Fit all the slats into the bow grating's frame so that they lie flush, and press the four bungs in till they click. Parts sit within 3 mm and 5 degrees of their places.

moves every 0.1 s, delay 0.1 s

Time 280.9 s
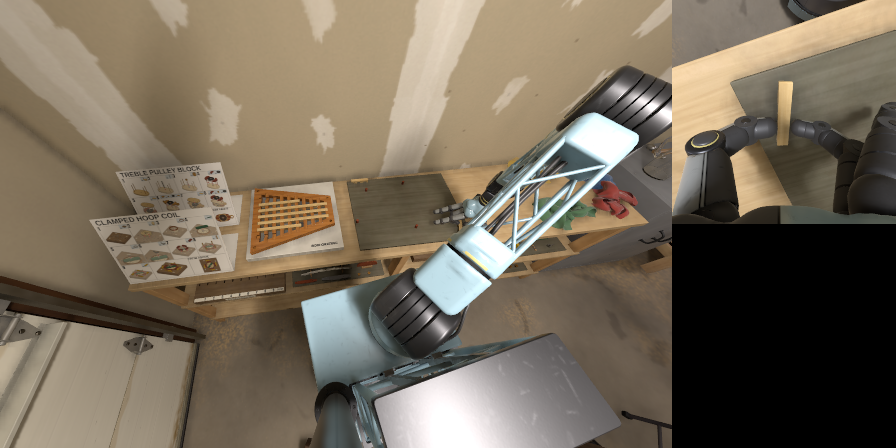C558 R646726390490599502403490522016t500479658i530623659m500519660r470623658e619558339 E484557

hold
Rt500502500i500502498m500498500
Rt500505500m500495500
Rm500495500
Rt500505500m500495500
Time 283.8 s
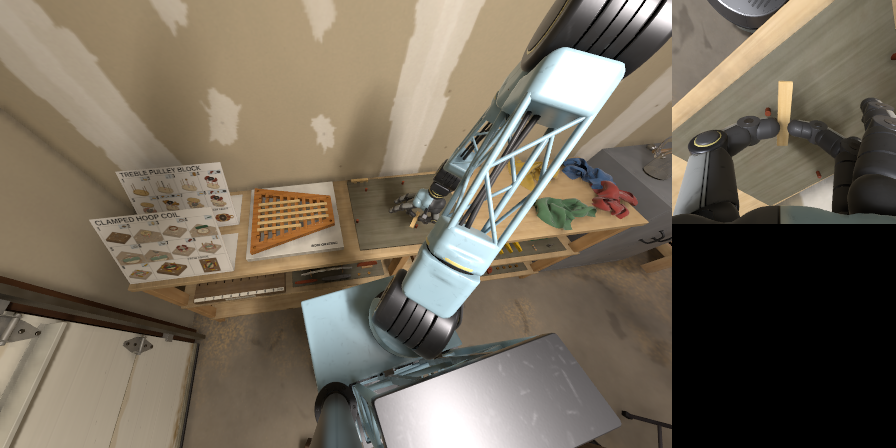C558 R583704385490599507416488554009t500483658i530606671m500514660r470605671e581529339 E484557

R433498494500510501500
R433498494500510501500
R434498495500510501500
R436498495500510501500
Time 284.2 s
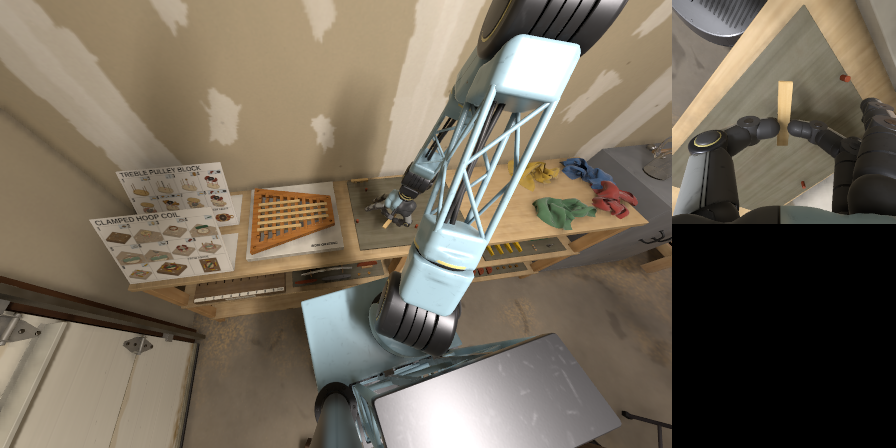C558 R555703383491599509426487566009t500483658i530606671m500514660r470605671e563525342 E484557

R439499495500509501500e461497505
R443499495500509501500e464498504
R448500495500508501500e464499502
R451500496500507501500e463500500
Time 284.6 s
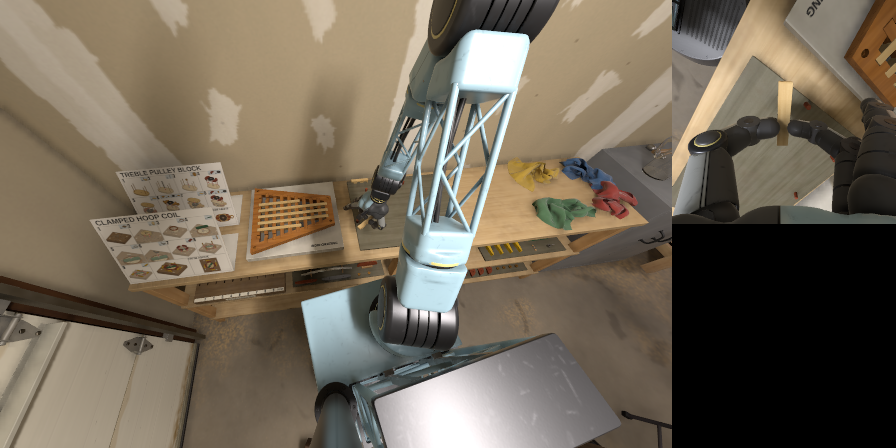C558 R530703381492599510436487575009t500483658i530606671m500514660r470605671e545524345 E484557

R453500496500507500500e462500499
R454500496500507500500e461500498
R452501496500508501500e459501496
R451501496500508501500e458502494
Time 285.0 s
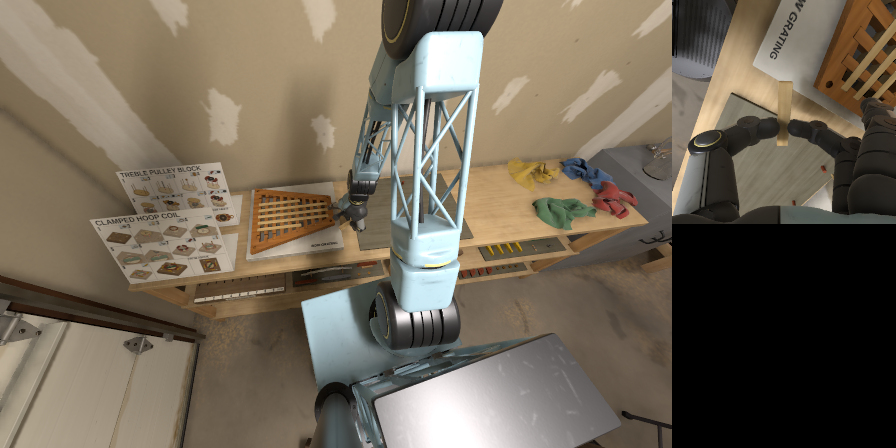C558 R510704380492599511443486581009t500483658i530606671m500514660r470605671e529524344 E484557

R454501496501507500500e459502492
R454501496501507500500e460503491
R452501495501507500500e459504490
R450502495500507500500e459505488
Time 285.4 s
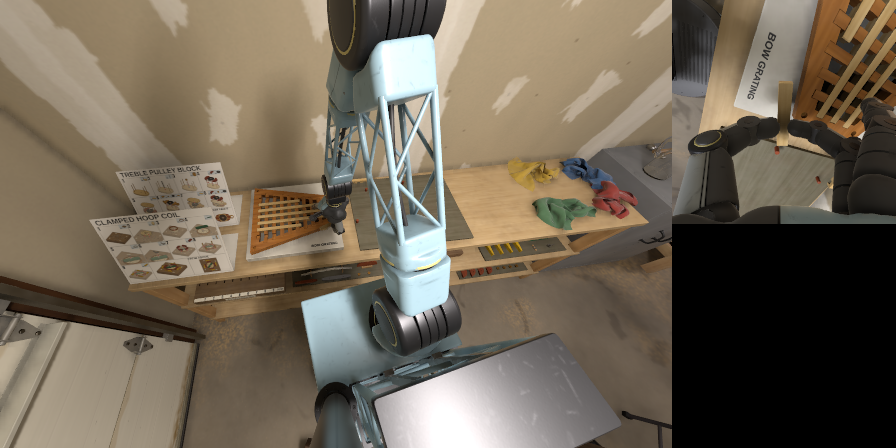C558 R491704379493599513453486587009t500483658i530606671m500514660r470605671e511524342 E484557

R451502496500508500500e460506488
R449503496500509500500e460508487
R443503495501509500500e460509485
R438504494501510500500e460511485
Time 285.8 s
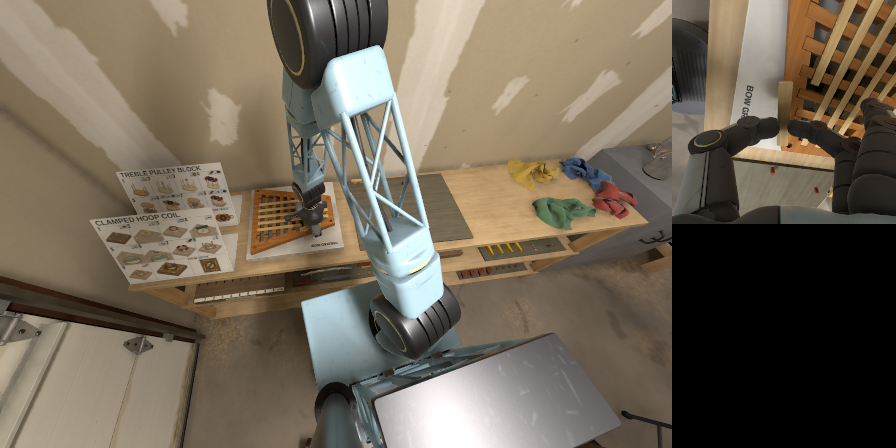C558 R470705377495599513463486592009t500483658i530606671m500514660r470605671e494527337 E484557

R436503495501510501500
R436503495501510501500
R438504495501510500500
R439504494501510500500
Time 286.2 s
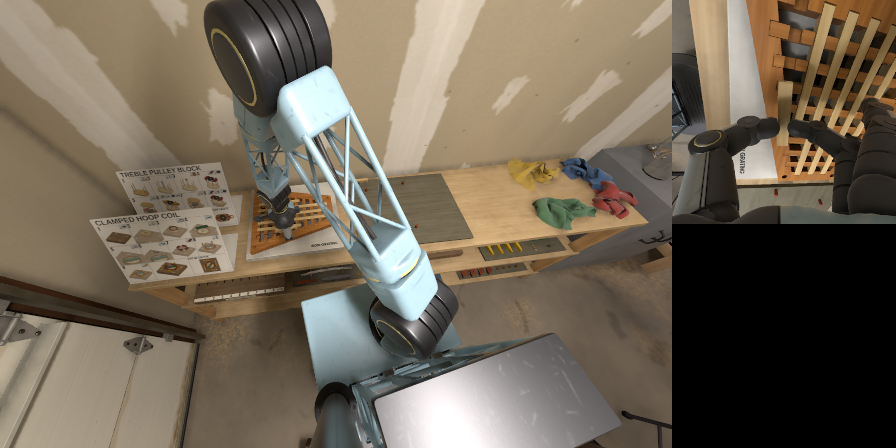C558 R443707375497599515477485596009t500483658i530606671m500514660r470605671e477532330 E484557

R450507495501508501500
R464511497501505501500
R481513499500503501500
R493514499
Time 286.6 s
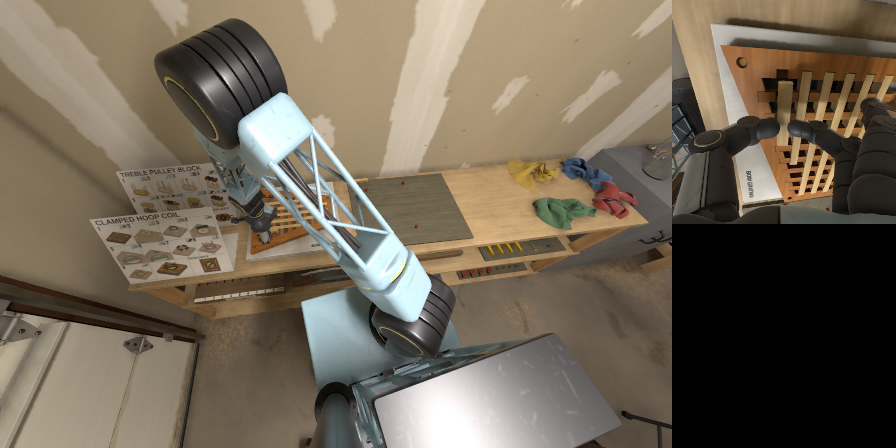C558 R424710374498599516487484598009t500483658i530606671m500514660r470605671e463539323 E484557

R499509500
hold
hold
hold
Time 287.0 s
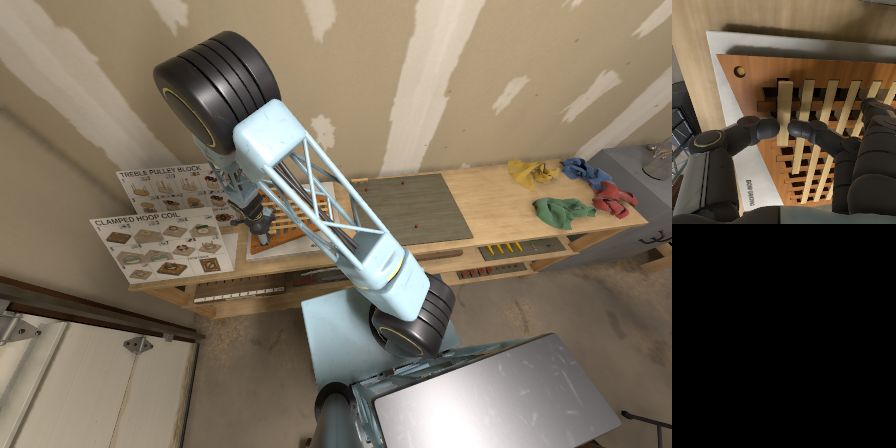C558 R423713374498599516488484598009t500483658i530606671m500514660r470605671e460542324 E484557

hold
hold
hold
R501502502497500499500
R500503503493500498500
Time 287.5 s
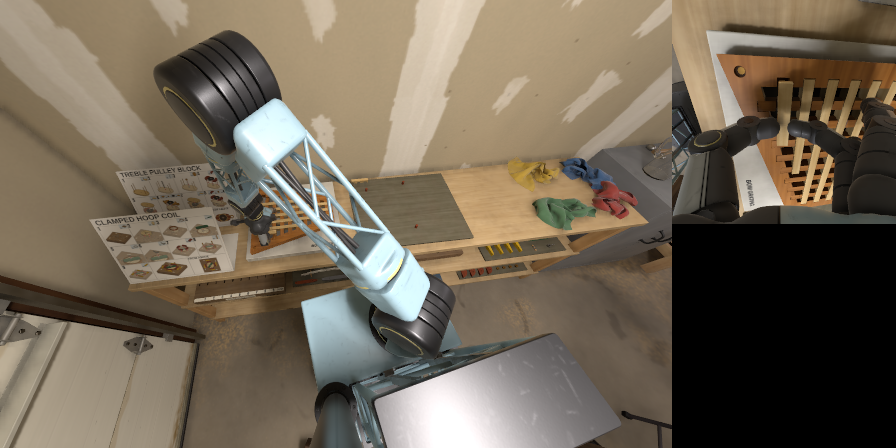C558 R423713374498599515487484598009t500483658i530606671m500514660r470605671e460542324 E484557

R500505503494500499500
R500505502497500500500
R501505499
R500504500
